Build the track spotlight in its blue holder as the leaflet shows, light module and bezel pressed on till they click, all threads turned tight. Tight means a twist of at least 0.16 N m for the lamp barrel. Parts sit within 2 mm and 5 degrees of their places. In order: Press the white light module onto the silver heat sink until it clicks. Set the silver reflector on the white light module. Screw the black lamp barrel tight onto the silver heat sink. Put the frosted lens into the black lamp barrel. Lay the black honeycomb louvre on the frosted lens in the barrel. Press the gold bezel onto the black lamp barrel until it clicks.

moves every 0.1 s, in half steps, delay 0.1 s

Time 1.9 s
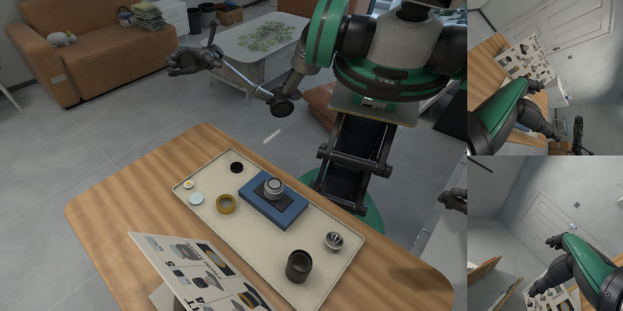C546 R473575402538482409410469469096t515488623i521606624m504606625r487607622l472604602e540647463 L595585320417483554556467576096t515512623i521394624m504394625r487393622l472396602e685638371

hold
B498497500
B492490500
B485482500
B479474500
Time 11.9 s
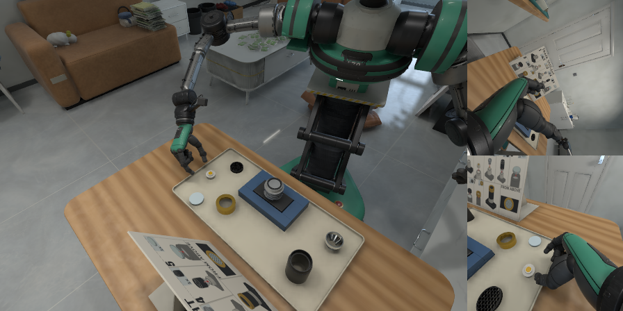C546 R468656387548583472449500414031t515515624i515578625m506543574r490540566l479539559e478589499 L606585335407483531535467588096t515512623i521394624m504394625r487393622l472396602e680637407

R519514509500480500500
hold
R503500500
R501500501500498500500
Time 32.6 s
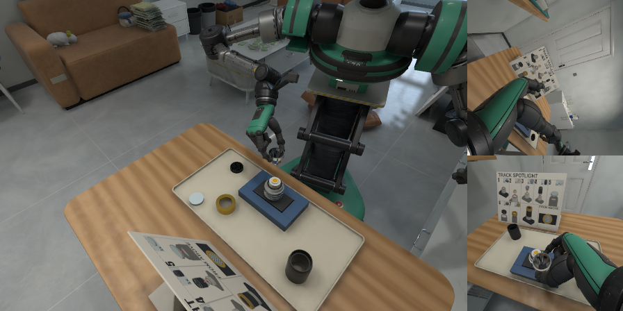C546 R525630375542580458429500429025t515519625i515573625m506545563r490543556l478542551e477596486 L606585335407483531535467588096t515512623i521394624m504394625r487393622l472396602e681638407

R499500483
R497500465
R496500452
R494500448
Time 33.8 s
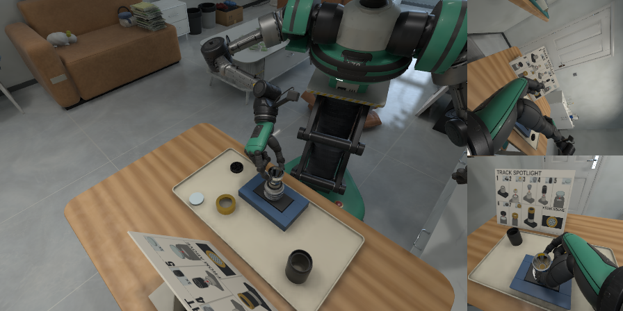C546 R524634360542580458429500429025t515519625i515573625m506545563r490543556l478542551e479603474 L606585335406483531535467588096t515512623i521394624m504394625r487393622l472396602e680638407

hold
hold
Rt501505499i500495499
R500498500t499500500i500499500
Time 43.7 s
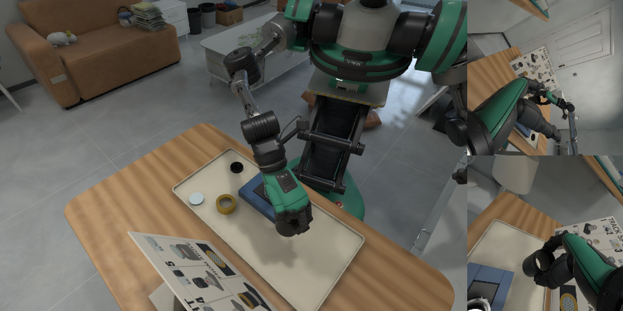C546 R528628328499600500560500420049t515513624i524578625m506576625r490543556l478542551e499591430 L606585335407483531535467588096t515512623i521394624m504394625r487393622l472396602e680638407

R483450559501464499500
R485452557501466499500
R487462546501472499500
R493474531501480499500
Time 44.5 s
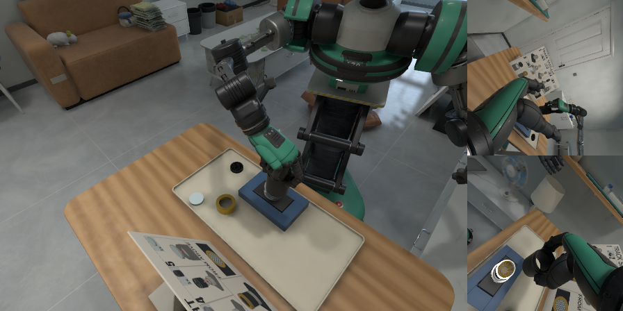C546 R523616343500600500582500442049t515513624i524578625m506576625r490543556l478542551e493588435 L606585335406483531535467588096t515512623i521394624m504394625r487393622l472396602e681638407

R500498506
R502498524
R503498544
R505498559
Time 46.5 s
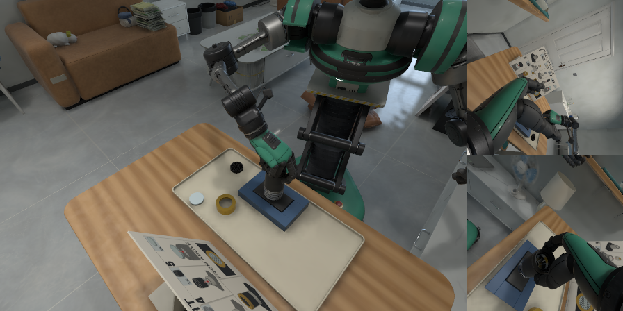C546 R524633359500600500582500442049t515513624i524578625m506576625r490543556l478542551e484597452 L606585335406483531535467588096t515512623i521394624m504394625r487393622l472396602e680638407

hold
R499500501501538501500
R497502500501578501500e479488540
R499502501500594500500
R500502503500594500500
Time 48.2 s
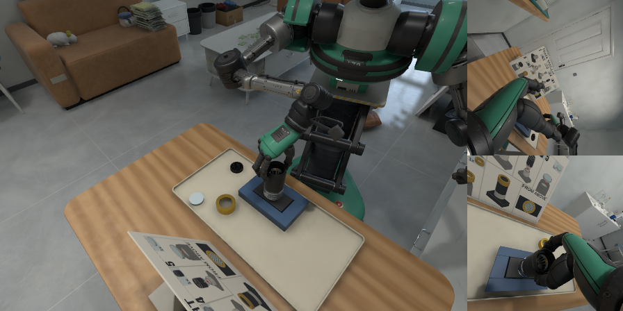C546 R523633360500600499409500458049t514513624i524577625m506576625r490543556l478542551e494599438 L606585335407483531535467588096t515512623i521394624m504394625r487393622l472396602e680638407

R501502499503502500500t503514498i500493499m500493498
R503502497503504500500t501505500i500498500m500498500
R504500498500504500500t500499500i500501500m500501500
R504500498500496500500t500499500i500502500e496484499
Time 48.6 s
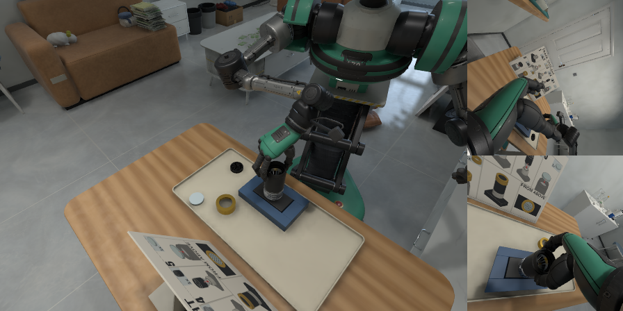C546 R523633360500600500408500460050t513512624i524577625m506576625r490543556l478542551e494599437 L606585335406483531535467588096t515512623i521394624m504394625r487393622l472396602e680638407

R504500498500458500500t501498500i500502500m500502500e471472525
R501498499500418500500t501498500i500502500m500502500
R501498501500398497500t501495500i500506500m500507500r500499501l500499501
R500496503499392499500t501497500m500507500r500499502
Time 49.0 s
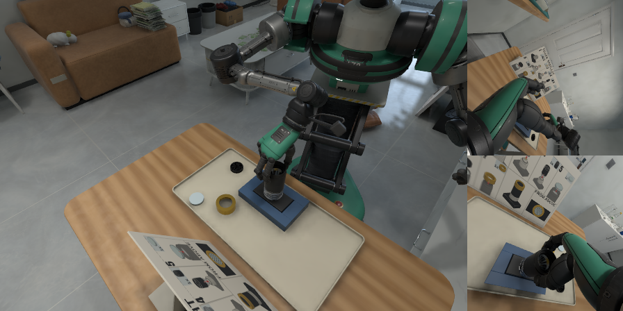C546 R524633359499600501431500428056t514510624i524580625m506580625r490543556l478542551e486595446 L606585334407483531535467588096t515512623i521394624m504394625r487393622l472396602e680637407

R499496501499392499500t501499500m500505500r500498506l501498505
R500498500499392499500r500499504l501499504
R499498499497394497500r500499506
R499498499497398497500t500501500r500499505l501499503
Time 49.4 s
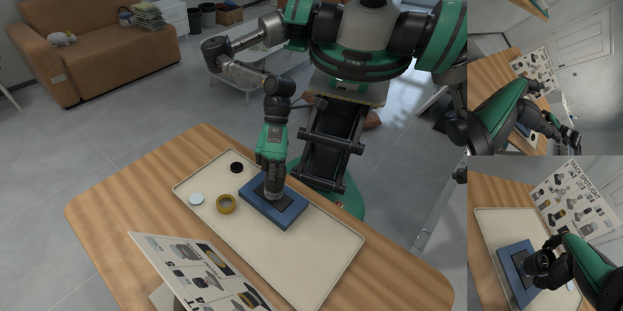C546 R525633360499600501504501400063t515508624i524585625m506586625r490541561l479540555e481594458 L606585335406483531535467588096t515512623i521394624m504394625r487393622l472396602e680637407

R499498499497398497500r500498503
R499498499499398499500r500500502l500499503
R499498499500396497500r500500501
R501498499500394497500t500502500i500498500m500498500
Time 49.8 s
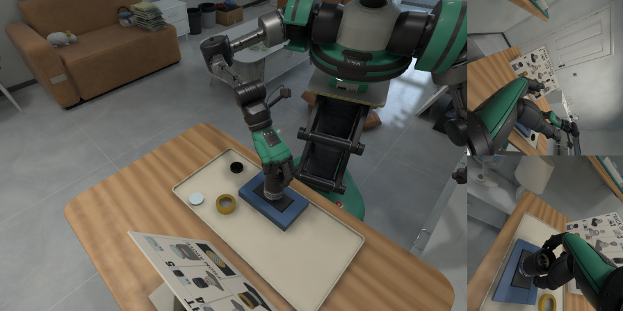C546 R524633360499600500571501430062t515508624i524585625m506586625r490540565l479539558e483595453 L605585335406483531535467588096t515512623i521394624m504394625r487393622l472396602e680637407

R501500499500392497500t500505500i500495500m500495500e541496421
R503500500500396497500t500505500m500495500
R501498501499430499500t500505500i500495500m500495500
Rt500504500i500495500m500495500
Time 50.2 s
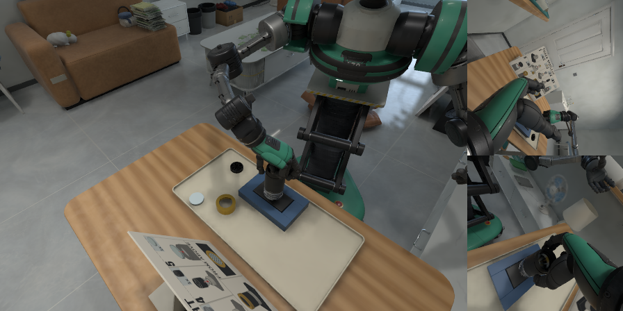C546 R524633359500600500600500497054t515512624i524581625m506581625r490540566l479538559e491594438 L605586334406483531535467588096t515512623i521394624m504394625r487393622l472396602e681638406

R499498501501498501500t500499500i500495500m500495500
R499500501501508501500t500504500i499498500m500498499
R499502501501538501500t500512499i499496500m500495499r500500498l500501498
R497502500501576501500t501519497i499493499m500493498r500500497l501501497
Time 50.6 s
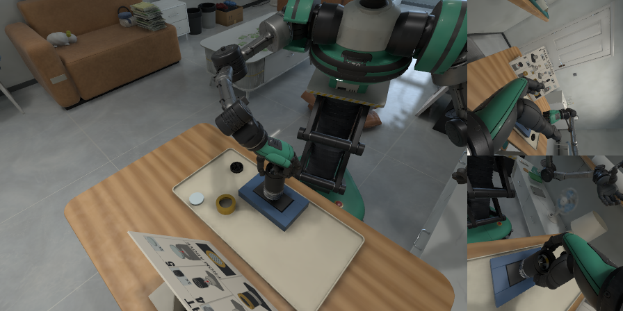C546 R524633360500600500600500497052t515512624i524579626m506579625r490540566l478539559e490595440 L606585335406483531535467588096t515512623i521394624m504394625r487393622l472396602e681638407

R497502500500598500500i499492499e453502579
R499500501500602500500t502518498i499490499m500490498r500500497l501501498
R499500501500602500500r500500497l501501498
R500502500500600500500l500500498
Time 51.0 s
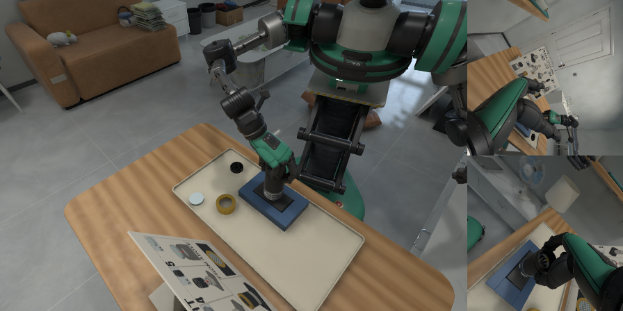C546 R524633360499600501574501433049t515515624i524579626m506579625r490540562l479540556e482594455 L606585335407483531535467588096t515512623i521394624m504394625r487393622l472396602e680638407

R500502500500598500500t501517497r500500497l500500498
R499502501500598500500
R500502503500598500500t501518497r500501497l500501498
R501502501501600501500
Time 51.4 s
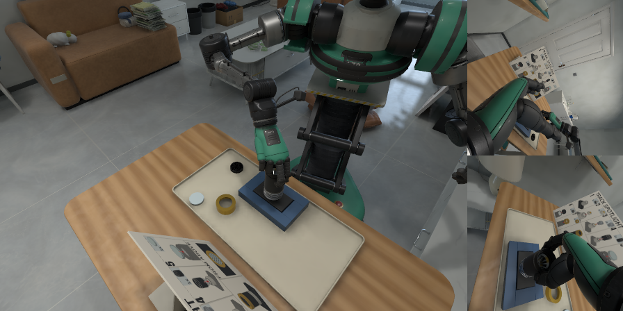C546 R524633360500600500511500401049t515514624i524579626m506578625r490540559l479540553e480593458 L606585335407483531535467588096t515512623i521394624m504394625r487393622l472396602e680638407

R500502500501602501500e522504447
R500502500501604501500r500501499l500501499
R500502500501604501500
R501504501503602500500
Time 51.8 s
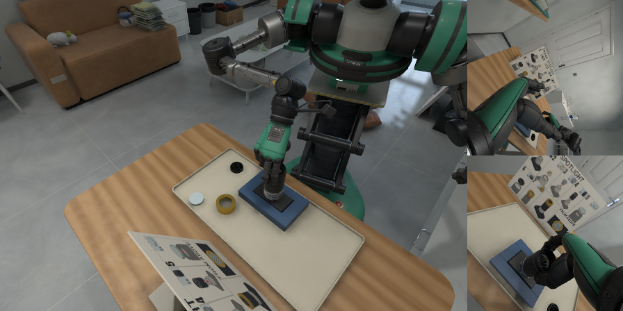C546 R524633360501600499440500420049t515514624i524578626m506578625r490541557l478541552e487595446 L606585335407483531535467588096t515512623i521394624m504394625r487393622l472396602e680638407

R501502501504578501500t501508499i499496499m500496499e545506438
R501502501504540501500t501500500i500501500m500501500r500499500
R500502500503514500500t500499500l500499501
R500500500t500499500i500502500m500502500
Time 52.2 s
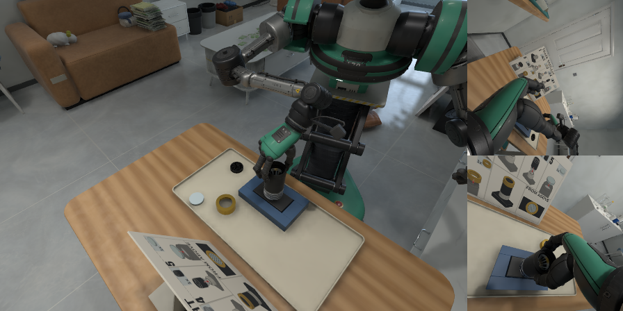C546 R524633360500600499410500455052t515512624i524579625m506579625r490541557l478542551e493596438 L606585334407483531535467588096t515512623i521394624m504394625r487393622l472396602e680638407

R500500500500476500500t500499500i500502500m500502500
R500498500500432500500t500498500i500504500m500504500
R499498501500404500500t500495500i500505500m500505500r500500503l501499502e450486571
R499496501499396499500t500496500l501499504
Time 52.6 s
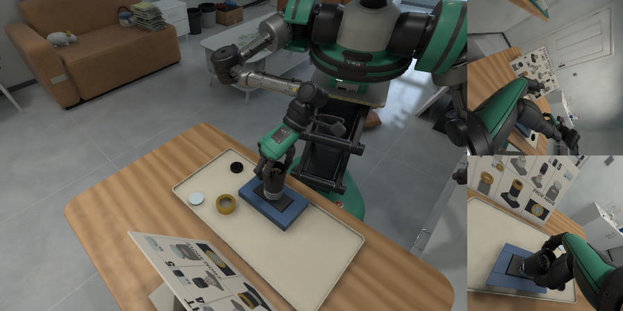C546 R524633359500600500428500430057t515510624i524582626m506582625r490541557l478541552e487595446 L606586334407483531535467588096t515512623i521394624m504394625r487393622l472396602e681638407

R500498503499394499500t500498500r499501505l500499503
R501498501499394499500r500500505
R500498500499394499500t500501500l500500502e480486544
R499496499497396497500r500499503
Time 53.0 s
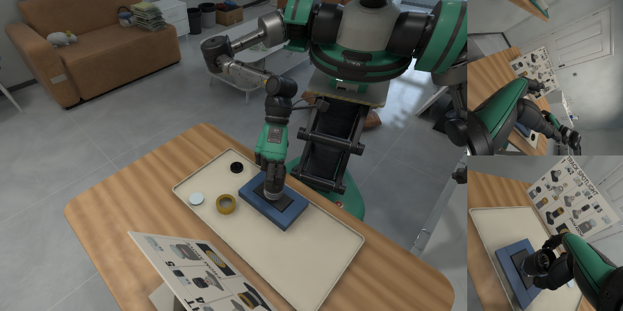C546 R524633360499600501498501400063t515508624i524585626m506585625r490541563l478540556e480593458 L606585335407483531535467588096t515512623i521394624m504394625r487393622l472396602e681638407

R499496499497400497500
R499498499497400497500r500500502l500500502
R501498499498398496500r500500501
R501498499500396497500
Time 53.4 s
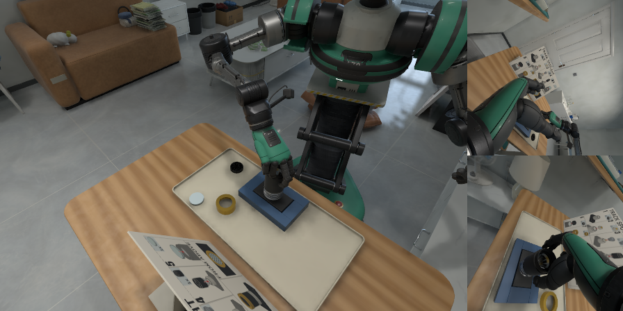C546 R524633360499600500567501425062t515508624i524585626m506585625r490540566l478540558e482594454 L605585335406483531535467588096t515512623i521394624m504394625r487393622l472396602e680638407

R501498499500396497500t500505500i500495500m500495500l501500501
R503498500500394497500
R504498501500414497500t500505500i500495500m500495500e544488429
R503498500499456499500t500504500i500495500m500495500
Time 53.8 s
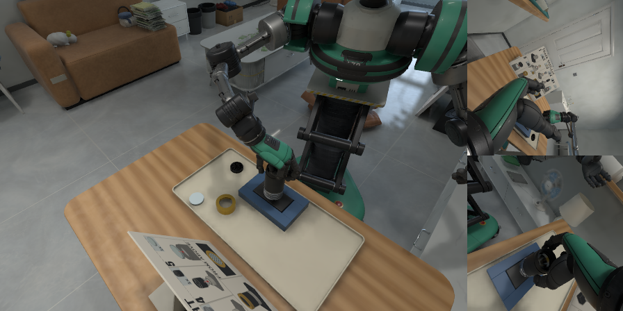C546 R524633360500600500600500492054t515512624i524581626m506581625r490540566l479540559e491594439 L605585335406483531535467588096t515512623i521394624m504394625r487393622l472396602e680638407

R500498500500490500500t500499500i500495500m500495500
R499498501501504501500i499500500m500498500
R499500501501524501500t500506499i499497499m500498499r500500499
R499502501500562500500t501514499i499494499m500495499r500500497l500500498
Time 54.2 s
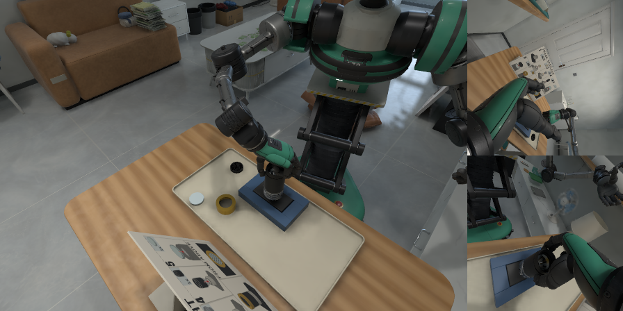C546 R524633360500600500600500499053t515511624i524579626m506579626r490540566l479540559e491594439 L606585335406483531535467588096t515512623i521394624m504394625r487393622l472396602e681638407

R497502500500590500500t502519498i499491499m500492498
R499500501500600500500t502517498m500491498r500500497l500500497e456496579
R499500501500602500500t501517498i499489499m499490498r500500497
R499500501500602500500r500500497l501501498
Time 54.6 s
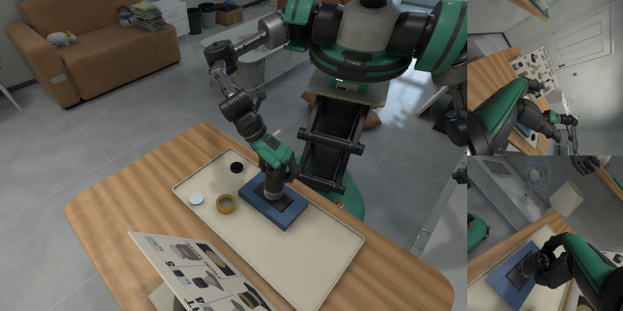C546 R524633360499600500579501439050t515515624i524579625m507579625r490540563l479540557e482593454 L605585335407483531535467588096t515512623i521394624m504394625r487393622l472396602e680638407

R500502500500600500500r500500497l501501498
R500502500500598500500m500490498r500500497l500501498
R499502501500598500500
R499502501501600501500i499490499m500491498r500501497l500500498
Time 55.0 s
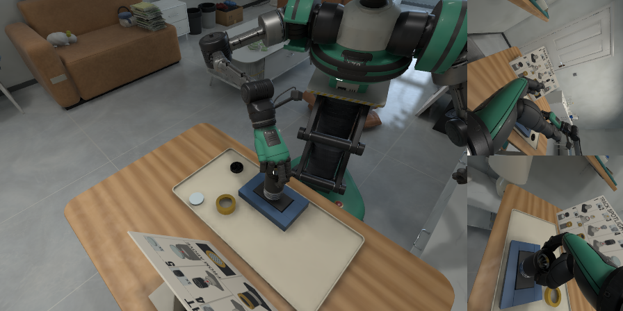C546 R524633360500600500518500402049t514514625i524578625m506578625r490540559l479541554e480592459 L606585335407483531535467588096t515512623i521394624m504394625r487393622l472396602e680638407

R501502501501602501500
R501502501501602501500l500501498e528504438
R501502501501602501500
R501502501503604503500r499501499l500501499
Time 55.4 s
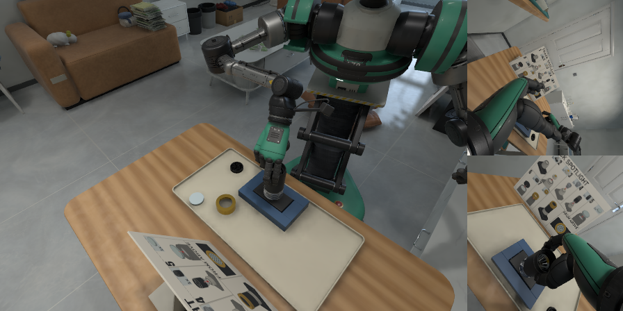C546 R524633360501600499446500416049t514514625i524578625m506578625r491541557l478541552e485594447 L605585335407483531535467588096t515512623i521394624m504394625r487393622l472396602e680638407

R501502501503592503500
R501502501503552503500
Rt503518497r500502499
hold
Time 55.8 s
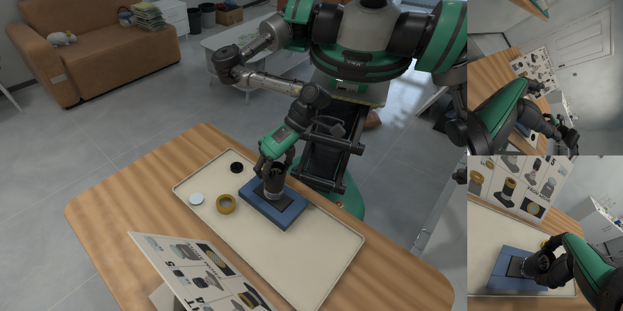C546 R524633360500600499411500454049t514514625i524578626m506578625r490542556l478542551e492596438 L606585334407483531535467588096t515512623i521394624m504394625r487393622l472396602e680638407

hold
R500502500501502499500t501512499i499494499m500494499
R500500500501504499500t500503500i500498500m500499500r500499500
R501500501500506500500t499499500i500501500m500501500
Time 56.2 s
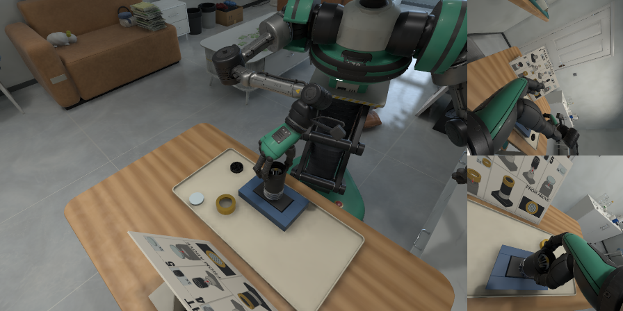C546 R524633360500600500411500454050t515513624i524578625m506578625r490543555l478542551e492596438 L606585335406483531535467588096t515512623i521394624m504394625r487393622l472396602e681638407

R503500500500498500500t500499500i500501500m500502500
R501500499500460500500t500498500i500502500m500502500e477488528
R500498500500418500500t500497500i500502500m500502500
R499496501499398499500t500495500i500505500m500505500r500499502l500499501
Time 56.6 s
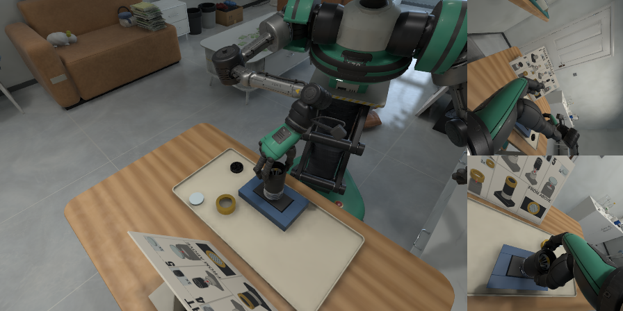C546 R524633359500600500421500439054t514511625i524581626m506581625r490542556l478542551e488594443 L606585334407483531535467588096t515512623i521394624m504394625r487393622l472396602e680637407

R499498501499394499500t500497500r500499503l500500503e454488578
R499498501499394499500t501499500r500499507l500499503
R499496501499394499500r500499506l501498506
R499496499497396497500
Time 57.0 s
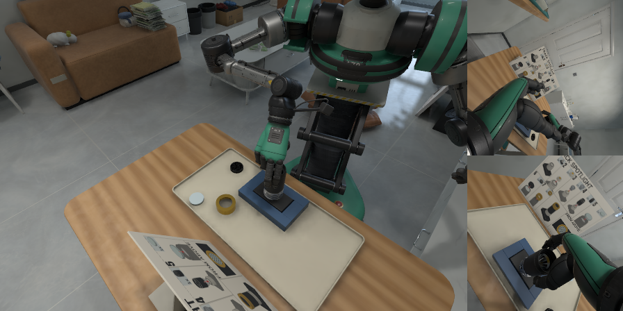C546 R524634360499600501487501401062t515508625i524585626m506585625r490541561l478541554e481592457 L605585335407483531535467588096t515512623i521394624m504394625r487393622l472396602e680638407

R499496499497400497500r500500502l500500503
R497498500497400497500r500500502l500500502
R499496499497400497500r500500502
R500498497497398497500r500500502
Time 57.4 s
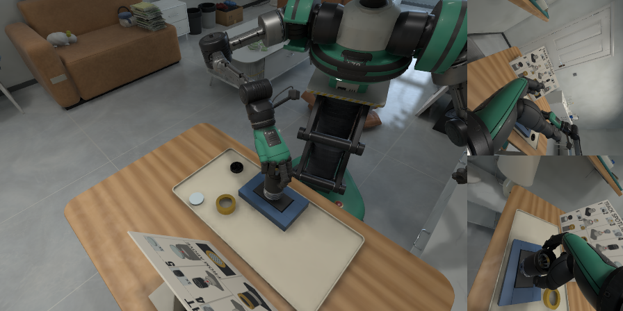C546 R524633360499600501558501418062t515508624i524585626m506585625r490540564l478540559e481593456 L606585335406483531535467588096t515512623i521394624m504394625r487393622l472396602e680638407

R501498499500396497500t500501500i500499500m500498500e532504434
R501500499500394497500t500505500i500495500m500495500
R501498499499398499500
R501498501500432500500t500504500i500495500m500495500
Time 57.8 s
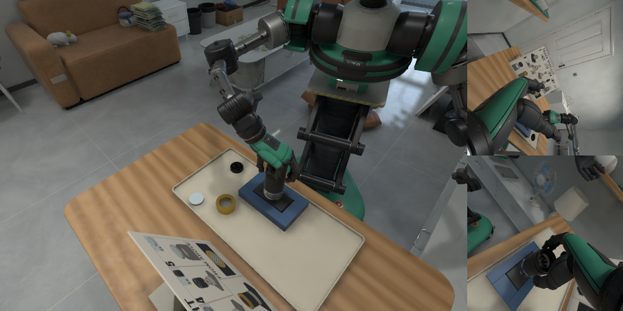C546 R524633360500600500598500482057t515511624i524582626m506582625r490540566l479539559e490594441 L605585335406483531535467588096t515512623i521394624m504394625r487393622l472396602e681638407

Rt500504500i500495500m500495500
R499498501500498500500t500499500i500495500m500495500
R499500501500506500500t500502500i500499500m500499500
R499502501501538501500t500509499i500496499m500497499r500500498l500500499e476500532
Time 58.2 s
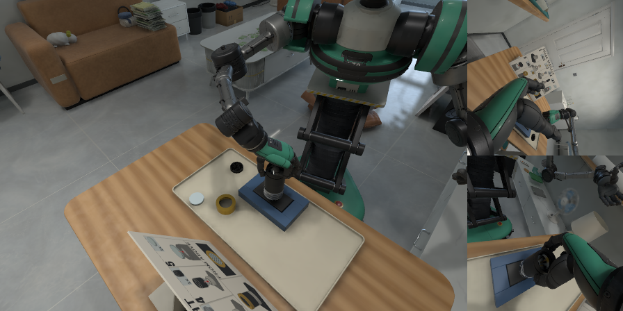C546 R524633360500600500600500501052t515512625i524579626m506579626r490540566l479539559e491593438 L606585335406483531535467588096t515512623i521394624m504394625r487393622l472396602e681638407

R497502500501576501500t501517498i499494499m500494498r500500497l501500497
R497500500500598500500t502518498i499492499m500492498
R499500501500604500500t502518497i499490499m500490498r500500497
R499500501500602500500r500500497l500500498
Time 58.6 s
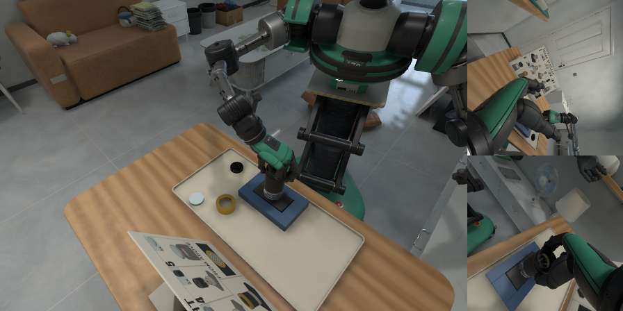C546 R524634360500600500586501448049t515515624i524579625m506579625r490540563l479540557e483594452 L605585335407483531535467588096t515512623i521394624m504394625r487393622l472396602e681638407

R500500500500600500500i499489499l500500498e476480549
R500500500500598500500i498489499r500500497l500500498
R501500501500598500500i498490499l500501498
R501500501500598500500m500491498r500501497l500501498
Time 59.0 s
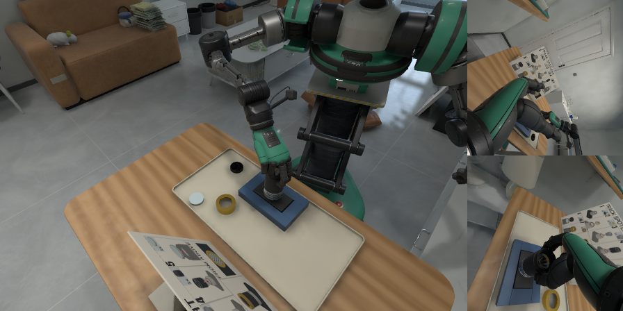C546 R524634360500600501529501404049t515514624i524578625m506578625r490540560l479540554e479591459 L606585335407483531535467588096t515512623i521394624m504394625r487393622l472396602e681638407

R501502501501600501500
R501502501501602501500t502518498l500501498
R501502499501604501500r499501499e533506432
R501502499501604501500
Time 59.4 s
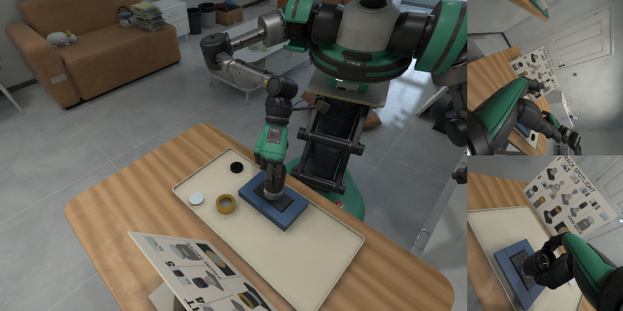C546 R524634360501600499456500410049t515514624i524578625m506578625r491541557l478541552e484592450 L606585335407483531535467588096t515512623i521394624m504394625r487393622l472396602e681638407

R503502500503602503500i499491499m500492499
R503502500504578501500t501509499i500496499m500496499
R503500500504540501500t501500500i500501500m500501500r501500500
R501500501503514500500t501499500
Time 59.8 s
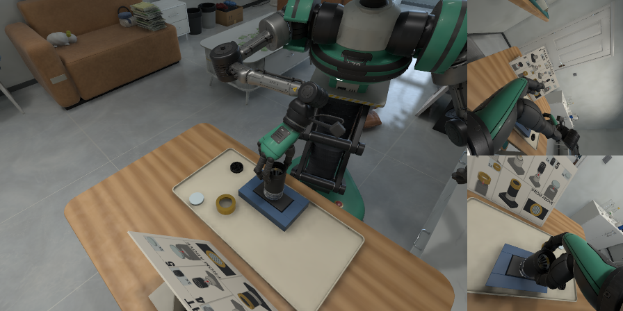C546 R524633360500600499412500453050t514513624i524578625m506578625r490542557l478541551e492594438 L606586335407483531535467588096t515512623i521394624m504394625r487393622l472396602e680638407

Rt501499500i500502500m500502500
R500500500500476500500t501498500i500502500m500502500e485490516
R500498500500432500500t501497500i500504500m500503500
R499498501500404500500t501496500i500505500m500506500r499499504l500499501
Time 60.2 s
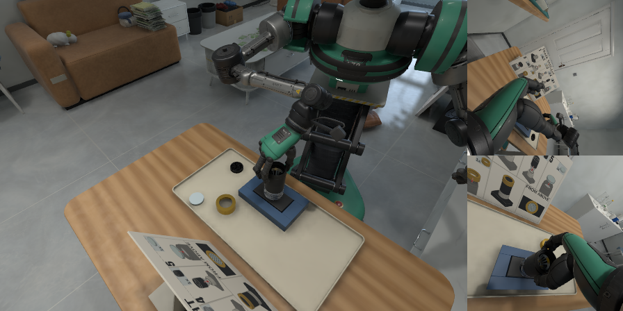C546 R524633359500600500417500444055t514511624i524580625m506580625r491542557l478541551e489593442 L606586334407483531535467588096t515512623i521394624m504394625r487393622l472396602e680638407

R499498501500396500500m500505500l500498505e453488576
R499498501499394499500t500499500l500499504
R501498501499394499500r500500505
R501498501499396499500l500500502
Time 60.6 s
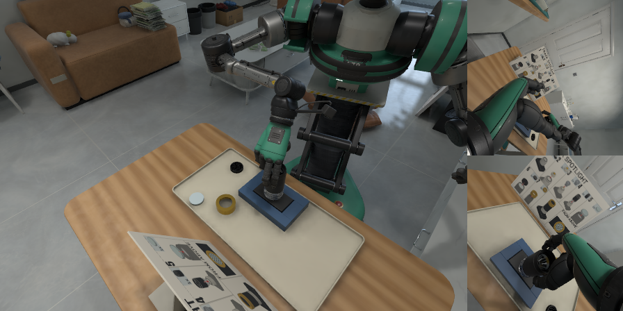C546 R524633360499600501479501402063t515508624i524585625m506585625r490541561l478540555e481591456 L605585335407483531535467588096t515512623i521394624m504394625r487393622l472396602e681638407

R500498500497400497500r500500504
R497498500498404496500
R499498499500404497500l501500502e507502484
R500498497499402499500
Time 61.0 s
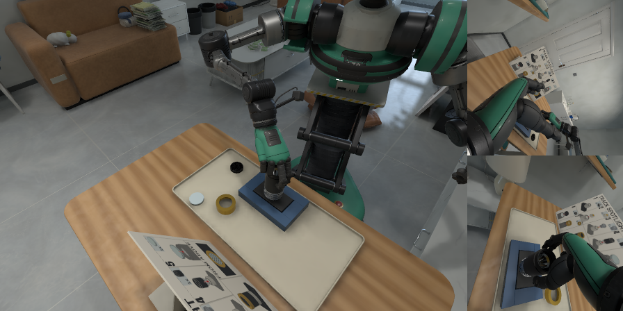C546 R524634360499600501549501413063t515508624i524585625m506585625r490541565l478540557e480591457 L606585335406483531535467588096t515512623i521394624m504394625r487393622l472396602e681638407

R501498499497400497500
R503500500500396497500t500504500i500496500m500496500l500499501
R501500499500394497500t500505500i500495500m500495500
R503498500500408497500t500505500i500495500m500495500
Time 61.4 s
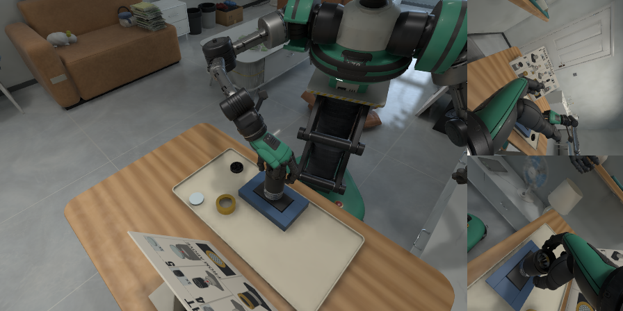C546 R524634360499600500596501470059t515509624i524583625m506584625r490541566l479539559e488593443 L605585335406483531535467588096t515512623i521394624m504394625r487393622l472396602e680638407

R501498501500448500500t500504500i499500500m500495500e528488455
R500498503501486501500t500504500m500495500
R499498501500502500500t500499500i500499500m501500500
R499500501500518500500t500506499i500495499m500497499
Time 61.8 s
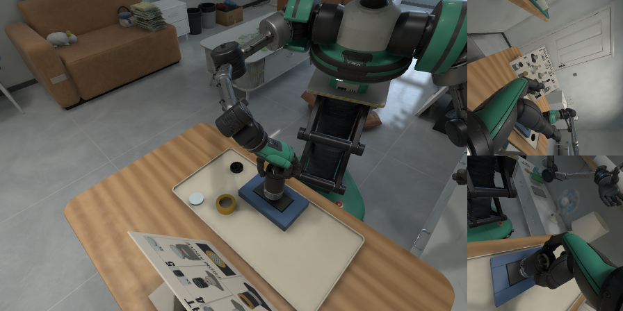C546 R524633360500600500600500502053t515513625i523582625m506579626r490541566l478539559e491592438 L606585335407483531535467588096t515512623i521394624m504394625r487393622l472396602e681638407

R499502501501554501500t501513498i500492499m500494498r500500497l501501498
R499502501501586501500t502517498i499491499m500491498
R499500501500600500500r500500497l501501497e454496581
R499500501500602500500t502517498i499490499m500490498r500500497
